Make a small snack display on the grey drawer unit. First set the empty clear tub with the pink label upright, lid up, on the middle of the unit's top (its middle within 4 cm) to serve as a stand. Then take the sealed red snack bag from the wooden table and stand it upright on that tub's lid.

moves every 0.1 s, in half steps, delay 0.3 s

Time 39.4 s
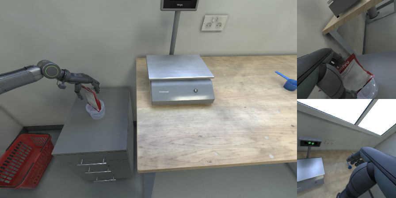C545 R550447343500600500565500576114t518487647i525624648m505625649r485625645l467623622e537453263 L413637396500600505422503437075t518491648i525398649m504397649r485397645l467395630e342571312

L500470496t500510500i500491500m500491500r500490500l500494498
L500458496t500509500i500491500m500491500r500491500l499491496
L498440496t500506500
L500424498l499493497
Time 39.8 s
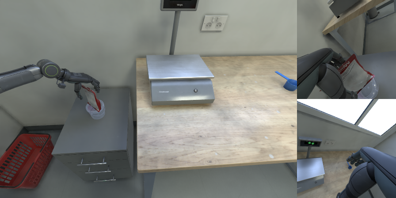C545 R550447343500600500565500576114t518487647i525624648m505625649r485625645l467623622e537453263 L414636396500600505422503437085t518496648i525393649m504393649r485392645l468393630e342571312

L500410498
L500398496
L498388496
L500382496
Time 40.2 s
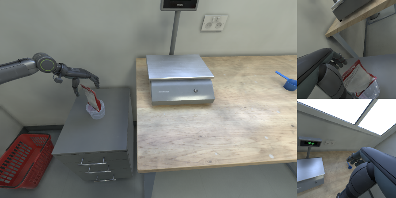C545 R550447343500600500565500576114t518487647i525624648m505625649r485625645l467623622e537453263 L413627396500600505422503437100t518503648i526386649m504386649r485385645l468388628e339565314

L500386498
L500398496
L500422496
L500444496
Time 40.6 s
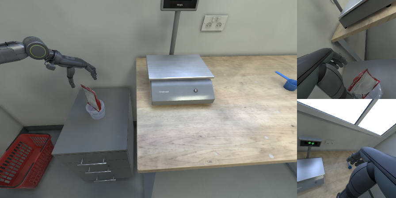C545 R550447343500600500565500576114t518487647i525624648m505625649r485625645l467623622e537453263 L413610396500600505422503437100t518504648i526386649m504386649r485385645l468388628e333549318

hold
L500482498
hold
hold
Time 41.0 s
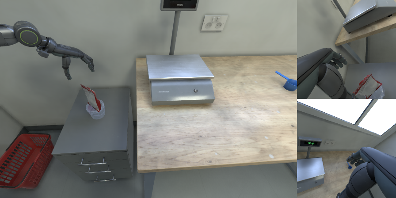C545 R551447343500600500565500576114t518487647i525624648m505625649r485625645l467623622e537453263 L413598396500600505422503437100t518504648i526386649m504386649r485385645l468388628e331534321

hold
hold
hold
hold
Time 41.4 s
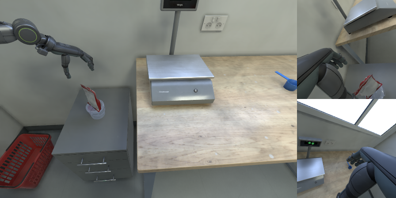C545 R550447343500600500565500576114t518487647i525624648m505625649r485625645l467623622e537453263 L413597396500600505422503437100t518504648i526386649m504386649r485385645l468388628e330532321

hold
hold
hold
hold
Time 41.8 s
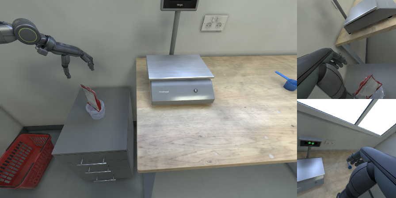C545 R550447343500600500565500576114t518487647i525624648m505625649r485625645l467623622e537453263 L413597396500600505422503437100t518504648i526386649m504386649r485385645l468388628e330532321

hold
hold
hold
hold
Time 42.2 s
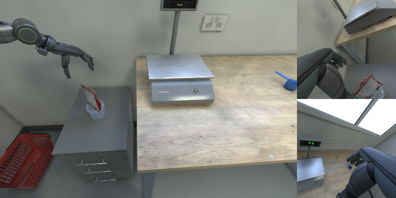C545 R550447343500600500565500576114t518487647i525624648m505625649r485625645l467623622e537453263 L413597396500600505422503437100t518504648i526386649m504386649r485385645l468388628e330532321

done
